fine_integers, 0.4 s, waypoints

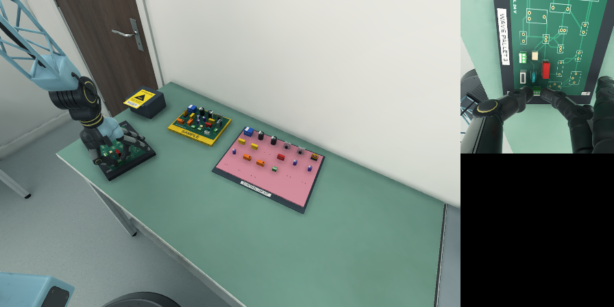R 597 25 42, 5 -4 -100, 71 -70 6, 10, tips 0 -19 176, 30 108 170, 0 15 178, -30 97 176. Camera 96 -399 674, 66 4 -75, 7 -100 1
59672,2530,4226,28441,11972,397,1017,0,-1875,17555,3034,10778,17047,0,1472,17819,-3034,9719,17574

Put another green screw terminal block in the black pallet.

59676,2545,4010,28437,11978,397,1208,0,-1979,17547,3034,10799,17037,0,1601,17834,-3034,9780,17538
